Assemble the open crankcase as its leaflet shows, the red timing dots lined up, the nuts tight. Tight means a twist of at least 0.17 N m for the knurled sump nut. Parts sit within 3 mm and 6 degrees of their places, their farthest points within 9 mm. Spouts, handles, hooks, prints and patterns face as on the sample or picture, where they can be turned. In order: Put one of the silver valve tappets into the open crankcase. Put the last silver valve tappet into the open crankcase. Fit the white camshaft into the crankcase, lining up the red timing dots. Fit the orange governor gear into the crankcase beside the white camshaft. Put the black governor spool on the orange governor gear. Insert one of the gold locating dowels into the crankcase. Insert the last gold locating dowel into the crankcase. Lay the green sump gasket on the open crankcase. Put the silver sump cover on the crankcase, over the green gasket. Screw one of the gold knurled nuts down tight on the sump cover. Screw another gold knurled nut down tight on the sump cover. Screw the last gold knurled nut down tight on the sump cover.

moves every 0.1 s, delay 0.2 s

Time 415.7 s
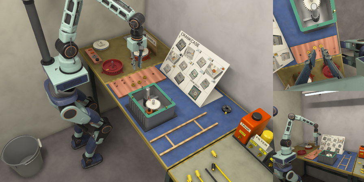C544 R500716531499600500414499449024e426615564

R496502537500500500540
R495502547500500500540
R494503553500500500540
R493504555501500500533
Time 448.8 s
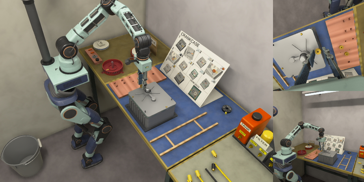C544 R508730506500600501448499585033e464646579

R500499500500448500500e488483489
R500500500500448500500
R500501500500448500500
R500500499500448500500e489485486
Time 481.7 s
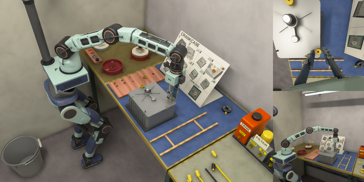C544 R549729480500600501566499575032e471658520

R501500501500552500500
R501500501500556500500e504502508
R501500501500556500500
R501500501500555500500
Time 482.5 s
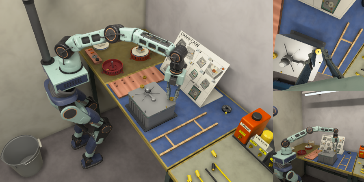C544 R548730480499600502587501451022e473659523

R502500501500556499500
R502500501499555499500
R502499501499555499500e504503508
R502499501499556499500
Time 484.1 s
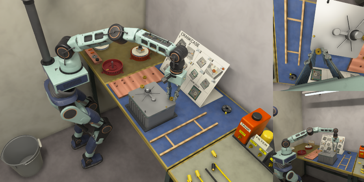C544 R548730480499600502423498564022e477664529

R501499500500539500500
R501499500500522500500
R500499501499508500500
hold
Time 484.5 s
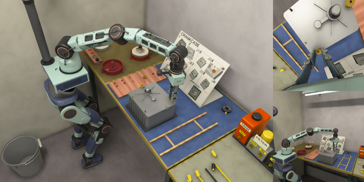C544 R548730480499600502482498598022e478665530

hold
R500499500500484500510
R500499500500467500500
R500499500499455500500
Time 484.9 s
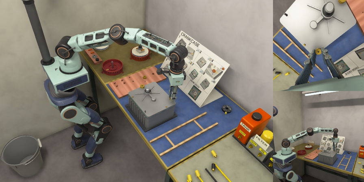C544 R548730480500600502490498599022e478665530

R500500500499449500500e500498501
R500501501500445500500
R500501500500445500500
R500500499500444500500
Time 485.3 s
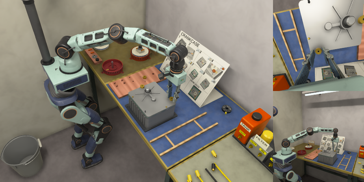C544 R549729480500600501434499575032e477664530

R499500499500444501500
R500500500500445501500
R500500500500445500500
R500500500500445500500
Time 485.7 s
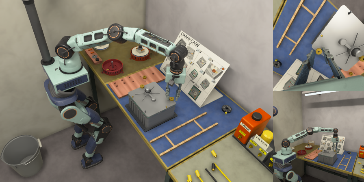C544 R549730480500600501400500502032e476663529

R500500500500445500500e499499499
R500500500500445500500
R500500500500444501500
R500499499500445501500
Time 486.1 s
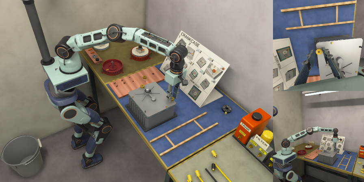C544 R549730480500600501430501428032e476662527

R500500500500445500500
R500500500500444500500
R499500500500445500500
R500501500500445500500
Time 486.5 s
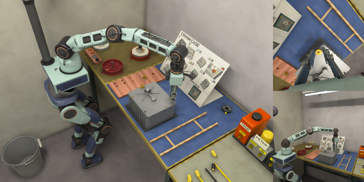C544 R549730480499600501506501400032e475661526

R500500501500445500500
R500500500500445501500e500501498
R500500500500444501500
R500501501500444500500
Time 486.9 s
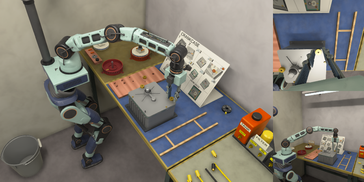C544 R549730480500600501577501437032e473659524

R500499500500444500500
R500500499500445500500
R500501499500446500500
R500500500500452500500
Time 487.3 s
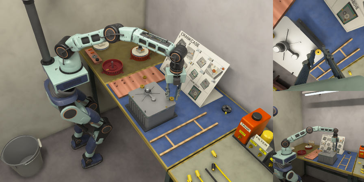C544 R548730480500600501599500515032e472659523

R500499500500464500481
R500500500500493500500
R500500500500523500500
R500500501500542500500
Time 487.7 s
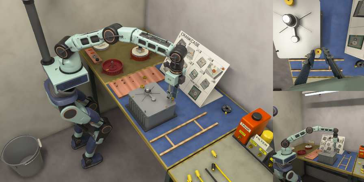C544 R549730480500600501567499575032e471658520

R501500501500552500500
R501500501500555500500
R501500501500555499500e504502507
R501500501500555499500
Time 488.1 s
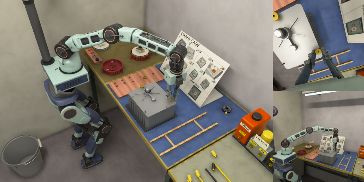C544 R548730480499600501595500531023e472659521

R501500501500556500500
R501500501500556499500
R502500501499555499500
R502499501499555500500
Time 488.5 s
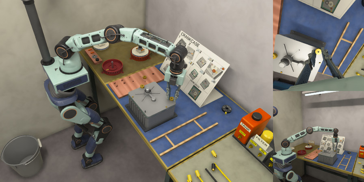C544 R548730480499600502587502451023e473660523

R502499501499556499500
R502499501499555499500
R502499501499555499500
R502499501499556500500
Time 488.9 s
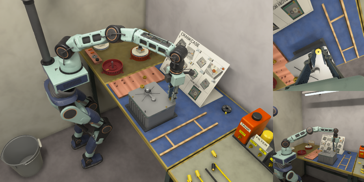C544 R548730480499600502522502403023e474661525

R502499500499556500500e504504507
R502499500499555500500
R502499500499555500500
R502499500499556500500
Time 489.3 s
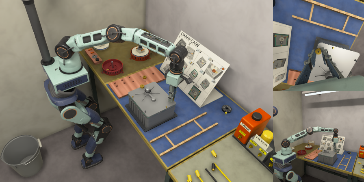C544 R548730480499600502443502418023e475662527

R502499500499556500500
R502499500499556500500
R501499500499556500500
R501499500499555501500
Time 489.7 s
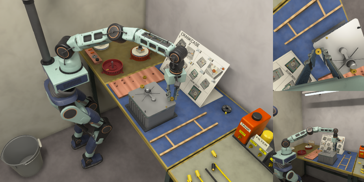C544 R548730480500600502401500486023e476662528

R501499500499555501500e504508503
R501499500500556500500
R501499500500554500500
R501499500500548500500
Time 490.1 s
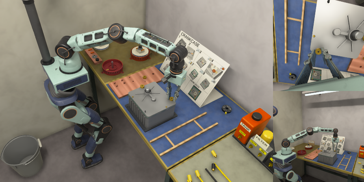C544 R548730480500600502423499563023e477664530

R500499500500539500500
R500499500500524500500
hold
R500499500500504500500
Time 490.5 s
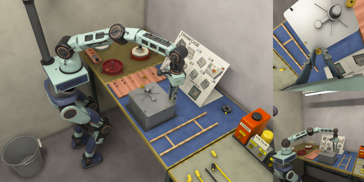C544 R548730480500600502481498598023e478665531

hold
hold
R500499501500502500512
hold
